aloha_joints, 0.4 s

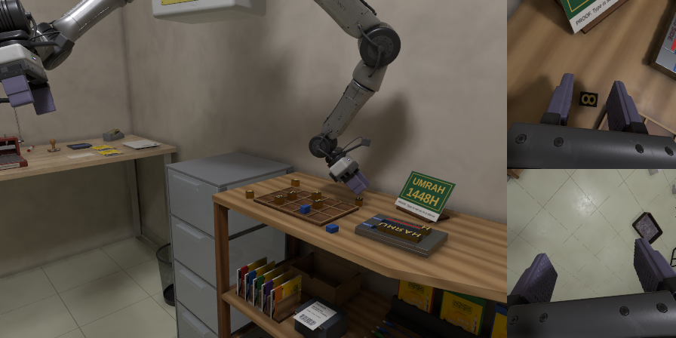R joints 46 21 -59 90 -120 82 -80, 517 -32 1203, 0 35 -94, 72 65 24, 94. L joints -38 42 -60 81 -23 -78 6, -172 436 922, -8 71 -70, 99 11 0, 42. Torso joints 716. Camera 889 738 1260, -81 -53 -26, -55 84 0
[-0.665, 0.731, -1.056, 1.419, -0.404, -1.367, 0.103, 0.45, 0.796, 0.364, -1.028, 1.574, -2.089, 1.437, -1.389, 1.00, 0.716]

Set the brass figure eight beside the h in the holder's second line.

[-0.627, 0.680, -1.051, 1.313, -0.398, -1.312, 0.103, 0.45, 0.795, 0.363, -1.028, 1.574, -2.089, 1.437, -1.389, 1.00, 0.716]
